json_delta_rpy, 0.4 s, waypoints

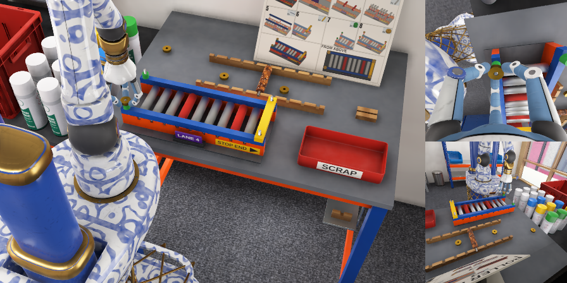R 328 94 100, -1 0 -100, 83 -55 -1, 24, tips 0 -20 146, 17 10 145, -18 8 146. Base. Camera -529 -518 1077, 61 25 -75, 36 -93 -1

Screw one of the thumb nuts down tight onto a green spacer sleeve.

{"arm": {"position": {"x": 0.4, "y": -0.5, "z": 0.2}, "rotation": {"roll": -0.2, "pitch": -0.6, "yaw": -54.5}, "grip": 0.06, "thumb": {"thumb_x": 0.0, "thumb_y": 7.3, "thumb_z": -2.9}, "index": {"index_x": -8.7, "index_y": -1.6, "index_z": -4.0}, "middle": {"middle_x": 12.4, "middle_y": -4.3, "middle_z": -5.1}}, "base": {"forward": 0.5, "left": 0.1, "turn_left": 0.0}}
